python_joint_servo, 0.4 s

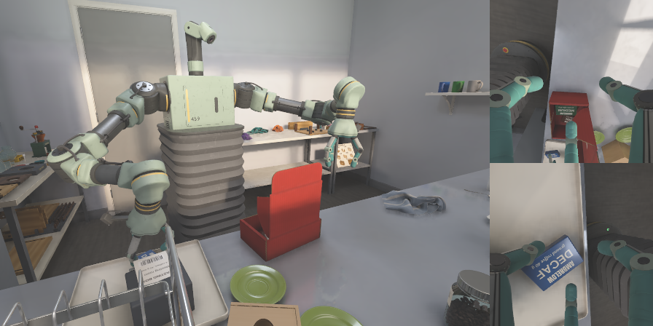R joints 51 44 -62 93 125 -140 -43, 421 -313 833, -32 -12 -94, -74 65 18, 80, tips 0 -48 147, 42 24 147, -41 24 146. L joints 66 51 -50 95 134 -139 -53, 505 336 1003, -1 -9 -100, 81 58 -6, 85, tips 0 50 147, 44 -25 146, -43 -25 147. Torso joints 408. Base. Camera 1069 -345 1238, -84 46 -27, 48 87 -2
right.servo_j([0.898, 0.771, -1.080, 1.624, 2.183, -2.443, -0.754])
right.gripper.move(0.080)
right.move_thumb(0.000, -0.048, 0.147)
right.move_index(0.042, 0.024, 0.147)
right.move_middle(-0.041, 0.024, 0.146)
left.servo_j([1.148, 0.893, -0.877, 1.659, 2.336, -2.428, -0.932])
left.gripper.move(0.085)
left.move_thumb(0.000, 0.050, 0.147)
left.move_index(0.044, -0.025, 0.146)
left.move_middle(-0.043, -0.025, 0.147)
torso.move(0.408)
base.move(0.000, 0.000, 0.000)

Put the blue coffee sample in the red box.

right.servo_j([0.831, 0.739, -1.038, 1.574, 2.085, -2.411, -0.823])
right.move_middle(-0.042, 0.024, 0.146)
left.servo_j([1.148, 0.892, -0.877, 1.658, 2.336, -2.428, -0.933])
left.move_index(0.045, -0.026, 0.146)
